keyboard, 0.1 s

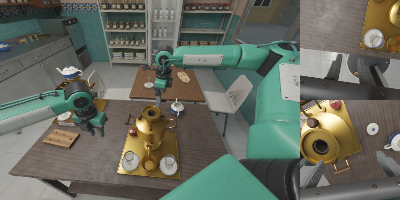R 56 384 472, -1 100 0, 31 0 95, 110. L -226 443 299, -1 100 0, 99 1 -13, 33. Base. Head -27 40. Camera 1434, 0 65 76, 100 0 0

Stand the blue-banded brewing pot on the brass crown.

R> d16 f8 w21 e7
